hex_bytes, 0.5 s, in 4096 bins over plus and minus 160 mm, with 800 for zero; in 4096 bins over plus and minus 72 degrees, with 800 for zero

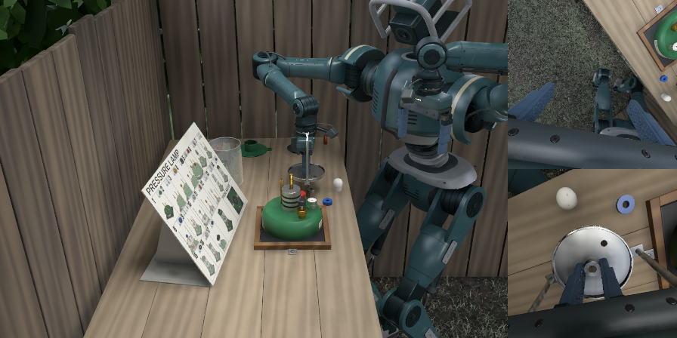R 133 801 1572, 1 100 0, -17 0 -99, 23. L 373 550 1206, 0 100 0, -55 0 84, 110. Base. Camera 881, -2 45 89, 100 4 0

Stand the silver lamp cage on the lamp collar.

800800800800800800E378008008008008008000008F695C801
